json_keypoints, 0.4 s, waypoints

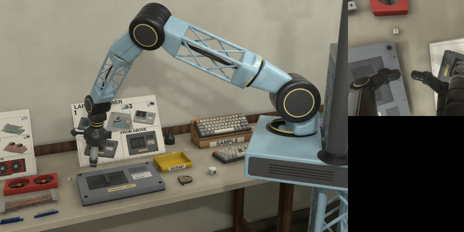R 864 -73 73, 21 -9 -97, 42 -89 17, 23, tips 0 -24 158, 30 122 159, 0 22 160, -30 123 159. Base. Camera 43 1181 744, 32 -90 -31, -94 -33 -2
{"arm": {"points": [838.6, -62.1, 189.6, 854.7, -53.6, 69.1, 873.0, -92.0, 76.5], "thumb": [0.0, -24.3, 158.1], "index": [30.3, 122.1, 159.3], "middle": [0.0, 22.1, 159.8], "ring": [-30.3, 122.8, 158.7]}, "base": [0.0, 0.0, 0.000]}

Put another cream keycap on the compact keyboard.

{"arm": {"points": [952.3, 4.2, 165.8, 944.2, 14.9, 44.6, 972.4, -18.3, 47.6], "thumb": [0.0, -24.4, 158.3], "index": [30.3, 125.9, 156.1], "middle": [0.0, 22.2, 159.7], "ring": [-30.3, 125.0, 156.6]}}
